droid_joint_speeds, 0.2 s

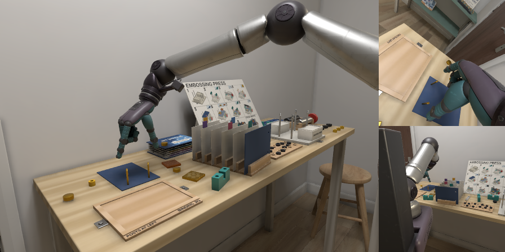R joints 14 61 23 49 17 61 -78, 719 66 99, -2 0 -100, 38 92 -1, 72, tips 15 -12 123, 15 105 124, 6 44 75, -10 40 66, -21 39 60. Torso joints 628. Base. Camera 311 583 298, 42 -88 -21, -90 -43 -3

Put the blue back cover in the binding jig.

[0.00, 0.01, 0.01, 0.01, 0.01, -0.02, 0.00, 0.26, 0.000, 0.000, 0.000, 0.000, 0.000, 0.000, 0.000, 0.000, 0.000, 0.000, 0.000, 0.000, 0.000, 0.000, 0.000, 0.000, 0.000, 0.000, 0.00]
